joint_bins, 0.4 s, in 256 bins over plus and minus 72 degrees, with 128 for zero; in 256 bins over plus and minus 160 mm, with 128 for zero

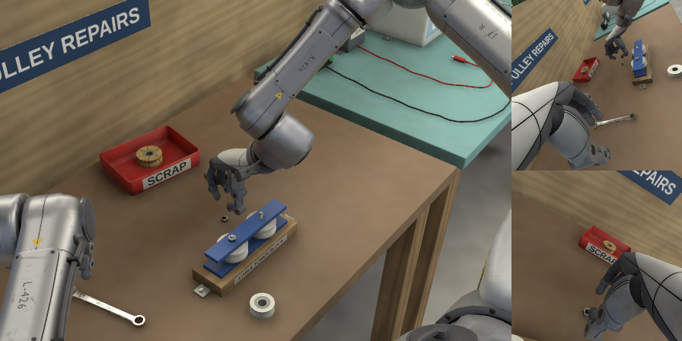R joints 116 34 -127 99 -119 41 -59, 656 -62 46, 8 12 -99, 98 -17 6, 12, tips 16 31 122, 18 71 124, 7 47 80, -11 43 71. L joints 66 87 -56 116 107 -55 -12, 594 319 179, 0 0 -100, -57 82 0, 43, tips 14 -21 134, 26 -80 135, 7 -81 135, -11 -43 71. Torso joints 669. Base. Camera 12 628 861, 50 -61 -61, -77 -64 1

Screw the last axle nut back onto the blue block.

123 124 129 126 126 134 136 31 128 128 128 128 128 128 128 128 128 128 128 128 128 128 128 128 128 128 128 106 128 128 128 128 128 128 128 128 128 128 128 128 128 128 128 128
